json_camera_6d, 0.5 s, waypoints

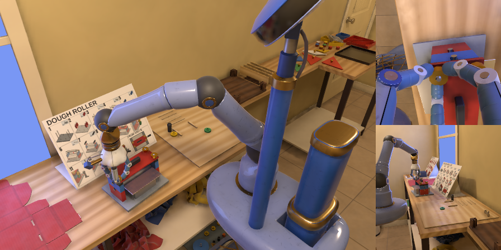R -251 190 1083, 0 81 58, -17 -57 80, 18, tips 0 -16 146, 15 6 145, -17 8 146. Base. Camera 909, -1 -82 -58
{"arm": {"position": [-0.251, 0.190, 1.083], "rotation": [-0.986, 0.098, -0.135, -0.167, -0.574, 0.801], "gripper": 0.018, "thumb": [0.000, -0.016, 0.146], "index": [0.015, 0.006, 0.145], "middle": [-0.017, 0.008, 0.146]}, "base": [0.000, 0.000, 0.000]}

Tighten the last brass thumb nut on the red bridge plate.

{"arm": {"position": [-0.249, 0.190, 1.083], "rotation": [-0.999, 0.022, -0.027, -0.035, -0.576, 0.816], "gripper": 0.003, "thumb": [0.001, 0.003, 0.136], "index": [-0.008, 0.008, 0.135], "middle": [0.001, -0.014, 0.131]}, "base": [0.000, 0.000, 0.000]}
